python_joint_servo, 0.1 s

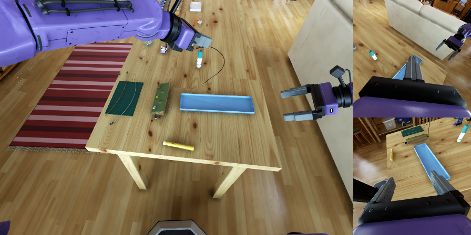R joints 99 87 73 89 125 83 -111, 496 -389 179, 25 80 -54, 96 -29 1, 94. L joints 129 11 50 78 10 -26 131, 621 -110 340, 36 -80 -49, -91 -41 0, 0. Torso joints 728. Camera 123 -3 635, 59 -2 -81, -4 -100 0
right.servo_j([1.728, 1.522, 1.266, 1.550, 2.176, 1.447, -1.946])
right.gripper.move(0.094)
left.servo_j([2.252, 0.194, 0.881, 1.362, 0.182, -0.460, 2.289])
left.gripper.move(0.000)
torso.move(0.728)

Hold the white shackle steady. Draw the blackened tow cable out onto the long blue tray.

right.servo_j([1.742, 1.564, 1.272, 1.445, 2.137, 1.601, -2.055])
left.servo_j([2.173, 0.040, 0.922, 1.213, 0.156, -0.434, 2.330])
